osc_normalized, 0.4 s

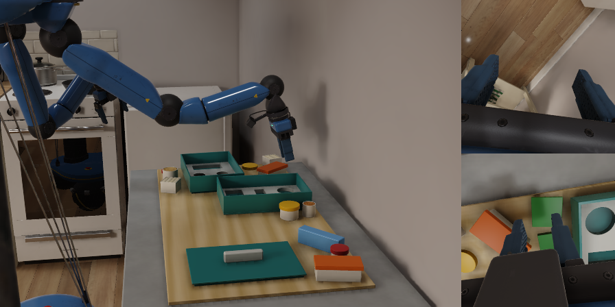R 653 -540 107, 21 -11 -97, -49 -87 0, 34. L 496 299 118, 35 7 -93, 93 4 36, 94. Base. Camera -576 -1782 627, 60 75 -28, 78 -63 -1

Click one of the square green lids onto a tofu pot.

[0.001, -0.046, -0.227, -0.004, -0.003, -0.241, 0.28, 0.000, 0.000, 0.000, 0.000, 0.000, 0.000, -1.00, 0.000, 0.000, 0.000]
